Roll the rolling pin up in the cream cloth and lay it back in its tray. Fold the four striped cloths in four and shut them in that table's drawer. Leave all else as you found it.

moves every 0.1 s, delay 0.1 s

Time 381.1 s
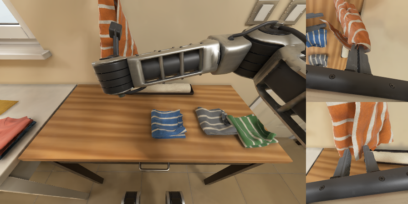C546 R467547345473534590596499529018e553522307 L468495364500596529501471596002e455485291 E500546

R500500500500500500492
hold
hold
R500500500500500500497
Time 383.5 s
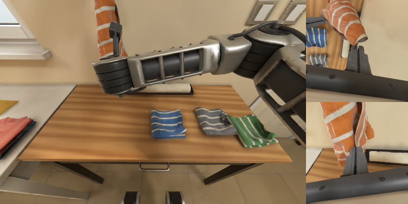C546 R467547345473534590596499529002e553522307 L468495364500596529501471596002e455485291 E500546

hold
hold
hold
hold
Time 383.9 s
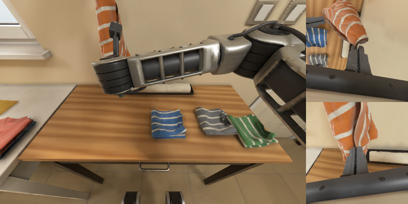C546 R467547345473534590596499529002e553522307 L468495364500596529501471596002e455485291 E500546

hold
hold
hold
hold
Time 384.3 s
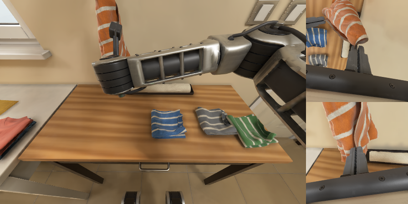C546 R467547345473534590596499529002e553522307 L468495364500596529501471596002e455485291 E500546

hold
hold
hold
hold
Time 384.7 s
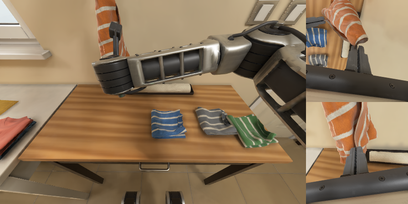C546 R467547345473534590596499529002e553522307 L468495364500596529501471596002e455485291 E500546

hold
hold
hold
hold
